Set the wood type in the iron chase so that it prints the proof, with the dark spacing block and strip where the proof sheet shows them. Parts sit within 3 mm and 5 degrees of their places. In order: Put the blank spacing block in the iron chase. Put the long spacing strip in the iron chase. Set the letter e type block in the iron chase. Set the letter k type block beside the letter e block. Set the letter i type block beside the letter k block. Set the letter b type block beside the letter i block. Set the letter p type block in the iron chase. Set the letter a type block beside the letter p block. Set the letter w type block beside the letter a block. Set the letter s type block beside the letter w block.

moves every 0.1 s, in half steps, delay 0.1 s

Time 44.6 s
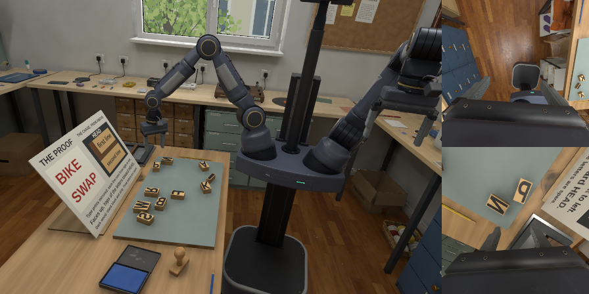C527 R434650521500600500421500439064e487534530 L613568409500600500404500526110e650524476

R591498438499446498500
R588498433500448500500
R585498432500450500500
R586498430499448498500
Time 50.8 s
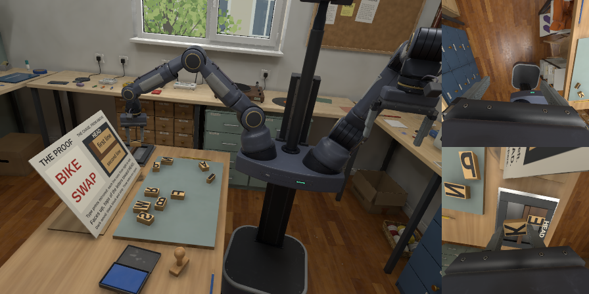C527 R404647533501600501402501482049e471549528 L613568409500600500404500526110e650524476

R447524527501528502500
R477532512501512502500
R493522504
hold
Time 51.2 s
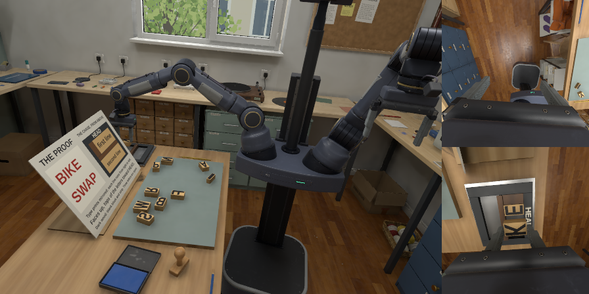C527 R392653539501600501400501504049e463562529 L613568409500600500404500527110e650524476

R503498501
hold
R503500501
R503506501
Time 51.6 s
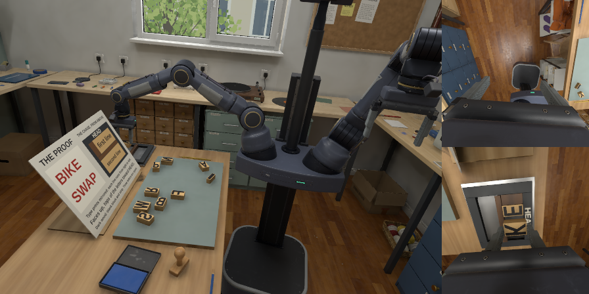C527 R392654539500600501400500504049e463563530 L613568409500600500404500526110e650524476

R503514501
R503518501
R503518501
R504512500
